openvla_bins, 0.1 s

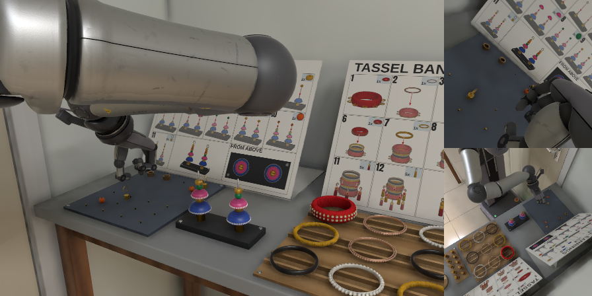R -165 57 760, -8 93 37, 63 -24 74, 10, tips 14 23 90, 14 56 92, 6 37 62, -8 34 55. Base. Camera 1143, -3 -96 -29

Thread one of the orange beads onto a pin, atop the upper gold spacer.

116 134 136 128 130 129 33 128 128 128 128 128 128 128 128 128 128 128 128 128 128 128
